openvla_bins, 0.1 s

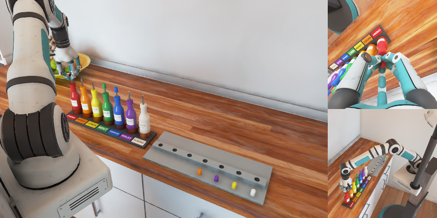R -434 -153 1220, 1 82 58, 46 -51 72, 9, tips 0 -12 145, 12 -5 145, 8 11 145, -8 9 145, -10 -3 145. Base. Camera 774, -1 -82 -57

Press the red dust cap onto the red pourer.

128 124 126 128 128 128 0 128 128 128 128 128 128 128 128 128 128 128 128 128 128 128 128 128 128
